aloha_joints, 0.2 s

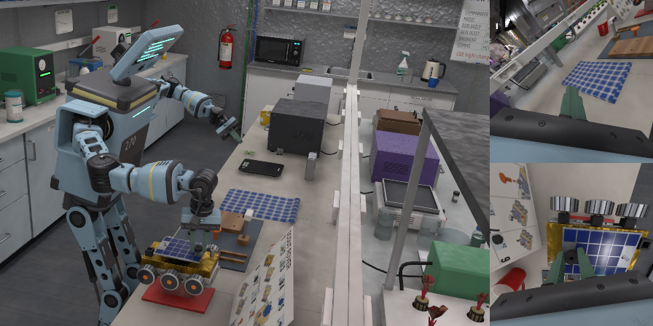R joints 95 57 -75 59 82 -97 74, 527 -540 185, -2 -1 -100, -95 -30 2, 23. L joints 104 96 -111 115 165 -18 48, 448 385 211, 73 -61 -32, -63 -43 -64, 0. Torso joints 501. Base. Camera 844 -1728 953, -16 92 -37, 98 20 9
[1.814, 1.680, -1.943, 2.011, 2.875, -0.321, 0.842, 0.00, 1.651, 0.996, -1.301, 1.037, 1.423, -1.695, 1.290, 0.21, 0.501, 0.000, 0.000, 0.000]

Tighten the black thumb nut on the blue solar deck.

[1.815, 1.683, -1.935, 2.013, 2.868, -0.324, 0.850, 0.00, 1.672, 0.993, -1.326, 1.041, 1.429, -1.697, 1.746, 0.17, 0.499, 0.000, 0.000, 0.000]
